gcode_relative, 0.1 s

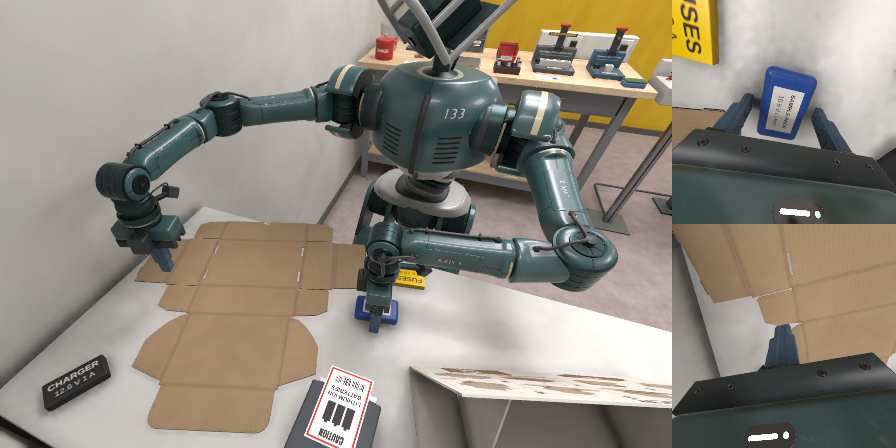R 575 -393 114, 1 0 -100, -41 91 0, 0. L 417 26 13, 0 -1 -100, 96 29 0, 82. Base. Camera 823 128 628, -67 -33 -66, -44 90 0

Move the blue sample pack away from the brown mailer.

T1 G91 G1 X0.0 Y0.0 Z0.0 A0.0 B0.0 C0.0 S0.2
T2 G91 G1 X0.0 Y-0.1 Z-0.5 A0.0 B0.0 C0.0 S42.0
